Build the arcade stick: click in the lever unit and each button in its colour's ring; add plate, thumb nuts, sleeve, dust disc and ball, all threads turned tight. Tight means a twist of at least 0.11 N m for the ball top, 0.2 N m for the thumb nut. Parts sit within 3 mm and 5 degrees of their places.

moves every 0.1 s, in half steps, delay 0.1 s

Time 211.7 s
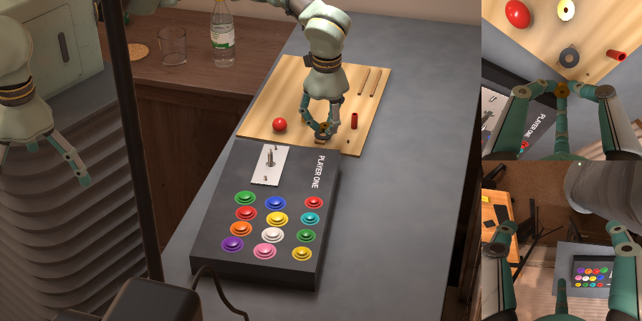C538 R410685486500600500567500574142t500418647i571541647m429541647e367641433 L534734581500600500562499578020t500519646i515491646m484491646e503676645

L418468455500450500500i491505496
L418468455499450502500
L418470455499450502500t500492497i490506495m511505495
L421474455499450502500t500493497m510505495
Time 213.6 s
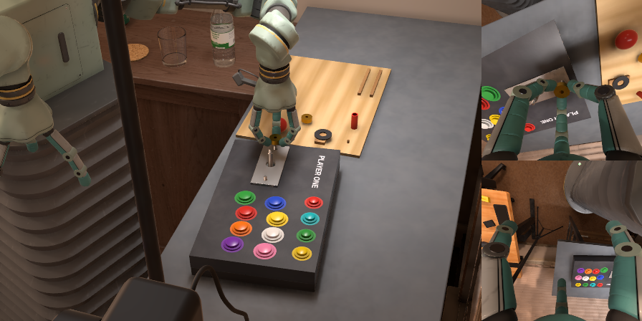C538 R410685486500600500567500574142t500418647i571541647m429541647e367641433 L508730566500600500511500599020t500519646i516491646m485491646e506684636

L499510502
L499510502
L497508500
L497506500t500494498i490505495
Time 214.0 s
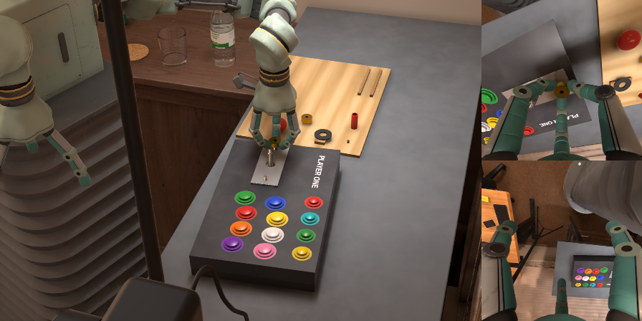C538 R410685486500600500567500574142t500418647i571541647m429541647e367641433 L508732567500600500511500599020t500519646i516491646m485491646e506685636

L497504500
hold
hold
hold
L497498500500514500500t500491496i488507493m512506494
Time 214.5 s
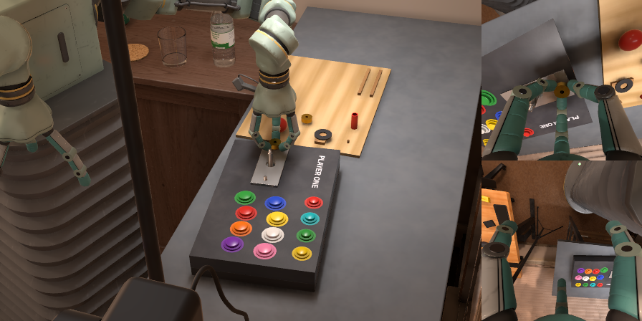C538 R410685486500600500567500574142t500418647i571541647m429541647e367641433 L508733567500600500511500599020t500519646i515491646m485491646e506685636

L497498500500536500500t500490496i487507493
L496498502500574500500
L497498500500610500500m513506493
L497498500500636500500i487508493
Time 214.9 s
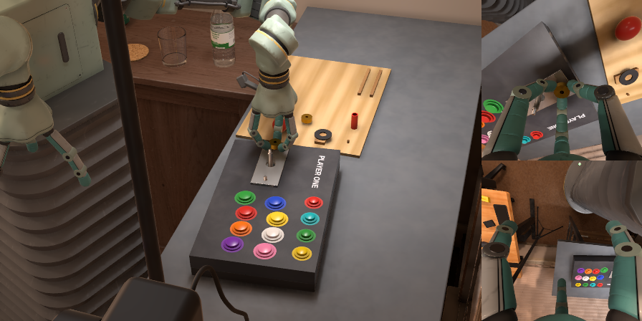C538 R410685486500600500567500574142t500418647i571541647m429541647e367641433 L508733567500600500533500595020t500518646i515491646m484491646e506684636

L497498500500648500500m514506493
L497498500500652500500
L497498500500654500500t500490495i487509492m514506493
L497498500500654500500t500488494i485510491m516507491
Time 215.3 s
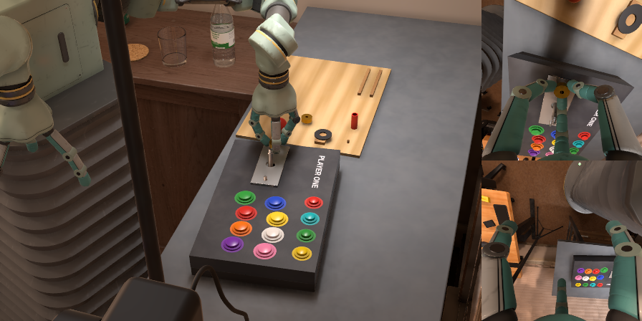C538 R410685486500600500567500574142t500418647i571541647m429541647e367641433 L508733567500600500590500543019t500518646i515491646m484492646e507680637

L497498500499654502500t500487494i483511490m518508491
L497498500499654502500t500489495i485510491m516507492
L497496500499654502500t500487494i483511490m518508491
L497496500500654500500i482511489m518509490
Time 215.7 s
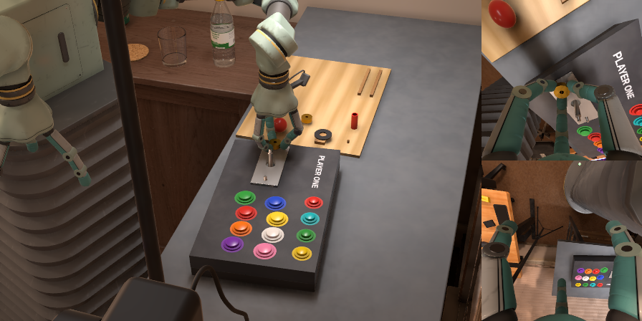C538 R410685486500600500567500574142t500418647i571541647m429541647e367641433 L508733567500600500592500461019t500518646i515491646m485492646e508676637

L497498500500654500500
L497498500498652499500m518508490
L497496500499652502500
L497496500499652502500
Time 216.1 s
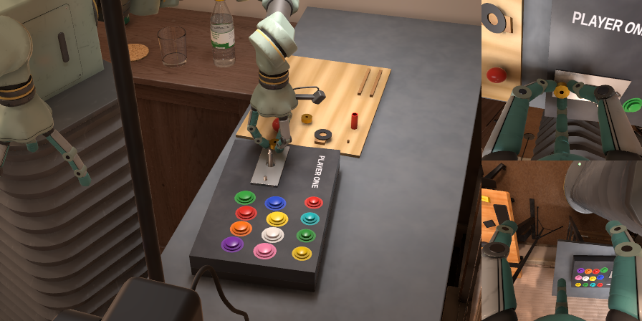C538 R410685486500600500567500574142t500418647i571541647m429541647e367641433 L508733567500600500533500406019t500518646i515491646m485492646e508672637

L497496500500654500500
L497498500500654500500
L497496500498654499500
L497496500500654500500
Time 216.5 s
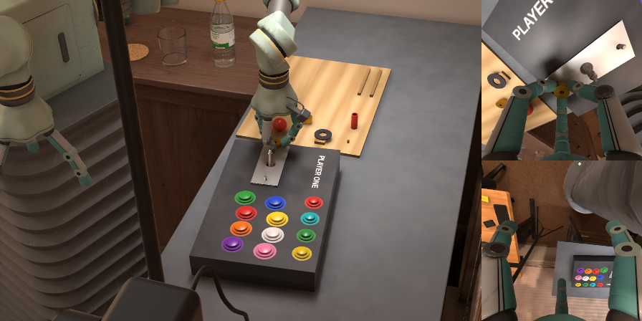C538 R410685486500600500567500574142t500418647i571541647m429541647e367641433 L508733567500600500452500412019t500518646i515491646m485492646e509669637

L497496500499654502500
L497496500499654502500
L497496500499654502500
L496496499500654500500
